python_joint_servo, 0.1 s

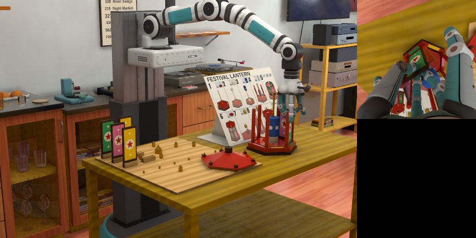R joints -7 70 49 -4 59 169, 787 82 147, 5 -5 -100, -94 -35 -3, 3, tips 0 -8 146, 90 -29 145, 6 8 146, -6 9 146, -96 -31 143. Torso joints 826. Base. Camera 1928 -1527 605, -73 65 -24, 67 75 0
arm.servo_j([-0.130, 1.216, 0.854, -0.063, 1.027, 2.950])
arm.gripper.move(0.003)
arm.move_thumb(0.000, -0.008, 0.146)
arm.move_index(0.090, -0.029, 0.145)
arm.move_middle(0.006, 0.008, 0.146)
arm.move_ring(-0.006, 0.009, 0.146)
arm.move_little(-0.096, -0.031, 0.143)
torso.move(0.826)
base.move(0.000, 0.000, 0.000)

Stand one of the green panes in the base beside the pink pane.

arm.servo_j([-0.130, 1.219, 0.851, -0.063, 1.027, 2.950])
arm.move_thumb(0.000, -0.008, 0.145)
arm.move_middle(0.006, 0.009, 0.146)
arm.move_ring(-0.005, 0.009, 0.145)
arm.move_little(-0.099, -0.032, 0.141)
